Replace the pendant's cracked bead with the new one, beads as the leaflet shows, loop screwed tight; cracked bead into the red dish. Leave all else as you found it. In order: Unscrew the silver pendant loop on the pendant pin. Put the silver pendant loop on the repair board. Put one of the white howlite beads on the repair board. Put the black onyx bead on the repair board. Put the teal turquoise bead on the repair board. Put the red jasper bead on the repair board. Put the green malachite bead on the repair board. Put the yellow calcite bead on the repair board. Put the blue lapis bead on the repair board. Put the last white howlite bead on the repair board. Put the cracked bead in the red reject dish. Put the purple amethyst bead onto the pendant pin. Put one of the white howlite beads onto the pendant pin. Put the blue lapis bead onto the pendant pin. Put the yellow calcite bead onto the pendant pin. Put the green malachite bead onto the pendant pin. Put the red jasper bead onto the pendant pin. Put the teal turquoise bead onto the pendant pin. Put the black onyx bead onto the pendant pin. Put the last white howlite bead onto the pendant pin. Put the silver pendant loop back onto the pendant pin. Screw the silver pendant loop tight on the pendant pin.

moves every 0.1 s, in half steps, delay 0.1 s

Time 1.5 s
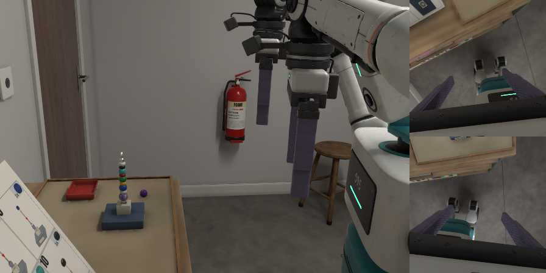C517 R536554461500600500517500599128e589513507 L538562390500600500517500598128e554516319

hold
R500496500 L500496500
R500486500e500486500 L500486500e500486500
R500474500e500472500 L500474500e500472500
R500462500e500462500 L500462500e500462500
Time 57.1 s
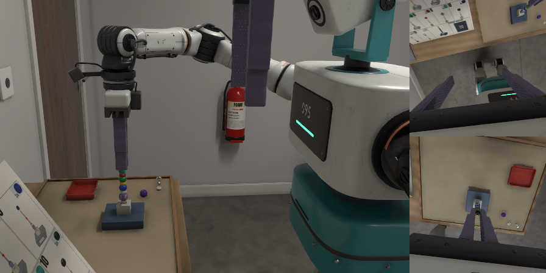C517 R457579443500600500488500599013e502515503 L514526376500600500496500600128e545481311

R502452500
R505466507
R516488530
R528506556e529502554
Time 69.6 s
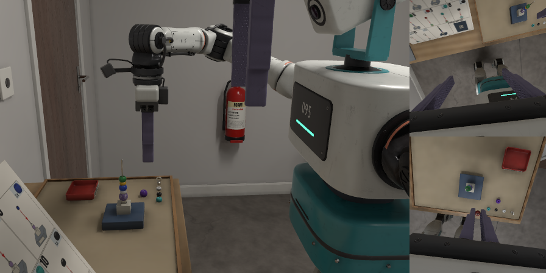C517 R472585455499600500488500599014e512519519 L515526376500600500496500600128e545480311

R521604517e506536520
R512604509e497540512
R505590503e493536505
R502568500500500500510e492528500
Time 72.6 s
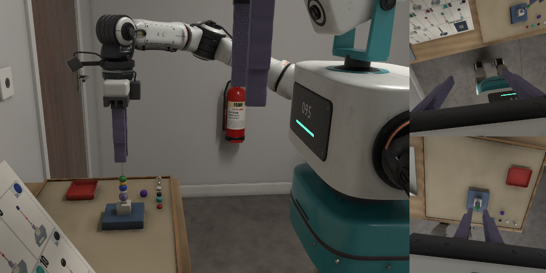C517 R457577443500600500488500599027e502514502 L515526376500600500496500600128e545481311

R500564500
R500544500
R500518500
hold
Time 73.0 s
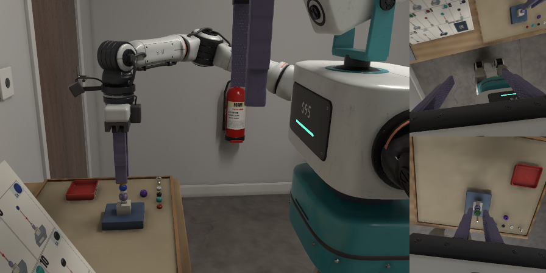C517 R457588443500600500488500599027e501519503 L514526376500600500496500600128e545480311

R500500500
R500500500500500500486
hold
hold
hold
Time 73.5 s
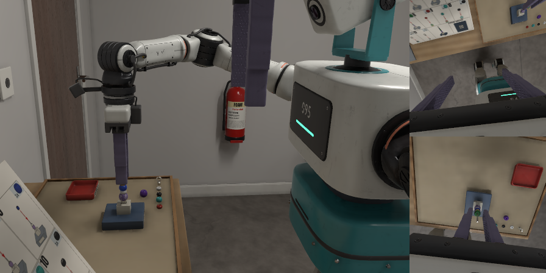C517 R457588443500600500489500599016e501519503 L515526376500600500496500600128e545480311

R500496500
R500480500
R500458500
R500436500
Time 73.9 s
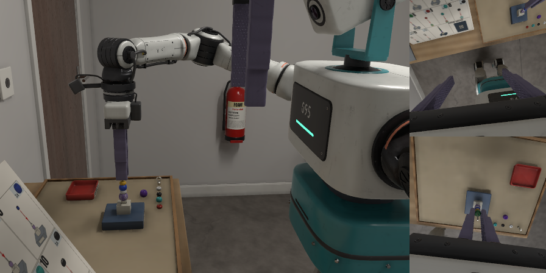C517 R457583443500600500488500599016e502517503 L514526376500600500496500600128e545480311

R500424500
R502438498
R510466502
R535492510
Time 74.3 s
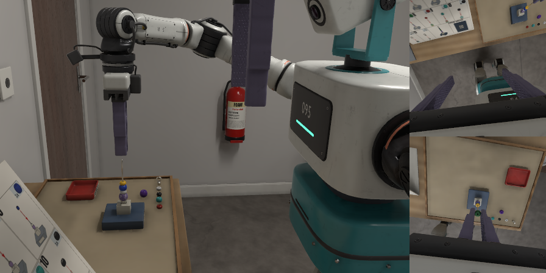C517 R457570443500600500488500599016e503512502 L515526376500600500496500600128e545480311

R561514518e527498545
R567546521e527510551
R561574518e518526547
R546592513e506538534
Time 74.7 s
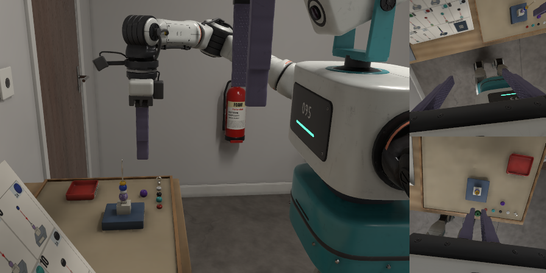C517 R471580447499600500488500599016e508515512 L515525376500600500496500600128e545480311

R531600509e501538523
R519604506
R512602503
R504586501
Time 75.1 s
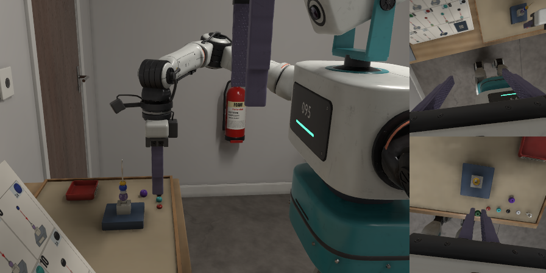C517 R476603449500600500488500599016e507524516 L515526376500600500496500600128e545481311

R500564500500500502511
R500536500
R500514500
R500504500
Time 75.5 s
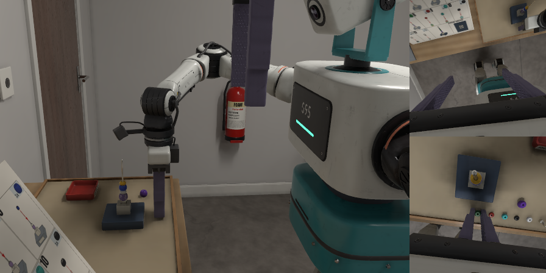C517 R476612449500600500488500599027e506528516 L515526376500600500496500600128e545480311

hold
hold
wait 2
R500482500
R500460500
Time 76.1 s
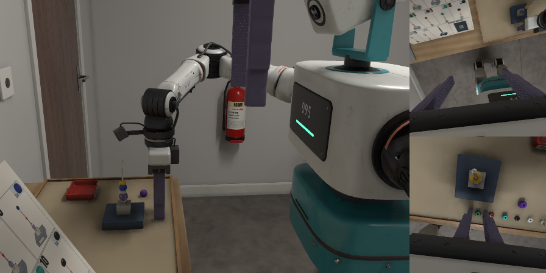C517 R476612449500600500489500599027e506529516 L515526376500600500496500600128e545480311

R498434500e510468502
R498412500500500498496e512458501
R494402499e510458494
R489402495e507458489
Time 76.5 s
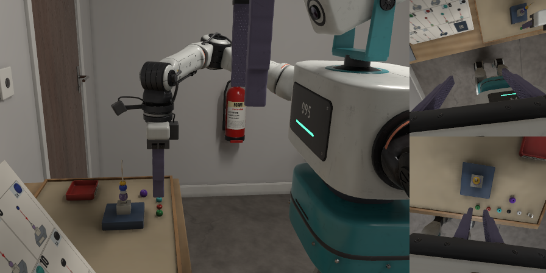C517 R475593449500600500489500599023e509520516 L515526376500600500496500600128e545480311

R477404493e501460480
R461412489e495466470
R440438482e481478457
R427464477e471488446
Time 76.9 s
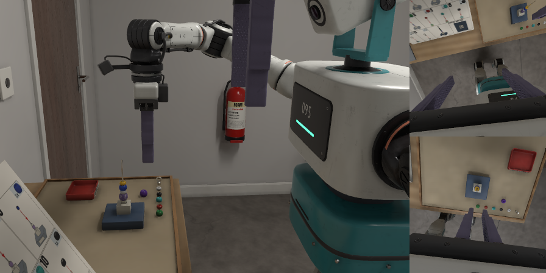C517 R467574446500600500488500599023e507513509 L515526376500600500496500600128e545481311

R437490481
R456506488
R477506495
hold
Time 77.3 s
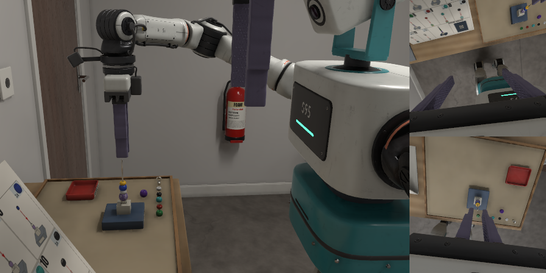C517 R457573443501600500488500599023e503513501 L514526376500600500496500600128e545480311

hold
R500502502500500502500
hold
R500500500
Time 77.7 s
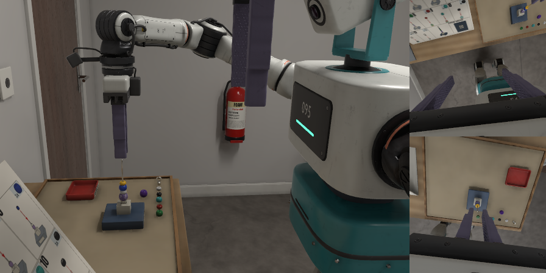C517 R457573443500600500488500599023e503513502 L515526376500600500496500600128e545480311

R500502498
R500512498
R500528500
R500548502
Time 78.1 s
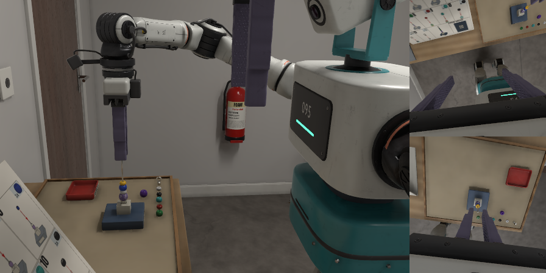C517 R457576443500600500488500599023e502514502 L515526376500600500496500600128e545480311

R500564500
R500560500
R500544500
R500526500
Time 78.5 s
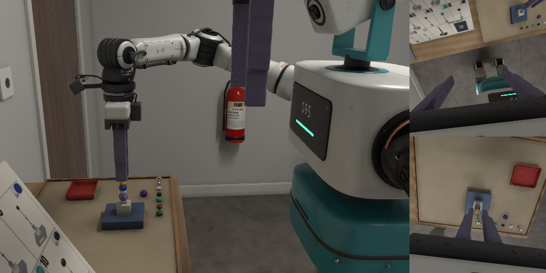C517 R457588443500600500488500599023e501520503 L514526376500600500496500600128e545480311

R500514500
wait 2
R500498500500500500488
hold
R500500500
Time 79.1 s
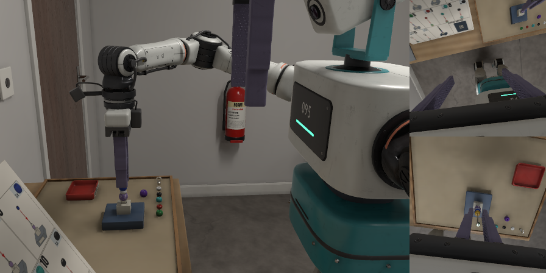C517 R457590443500600500488500599023e501520504 L515526376500600500496500600128e545480311

hold
hold
hold
R500496500
R500476500e505484497
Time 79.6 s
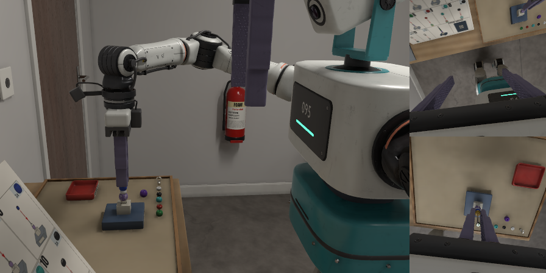C517 R457590443500600500488500599014e501520504 L515526376500600500496500600128e545480311

R500450500e507472495
R500426500
R500416498
R502436498
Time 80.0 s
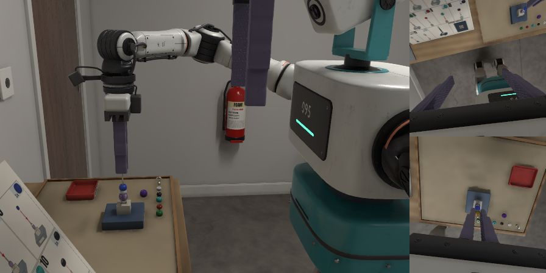C517 R456577443500600500488500599014e503514502 L515526376500600500496500600128e545480311

R511464498
R536492496
R563514492
R570544489e514506528
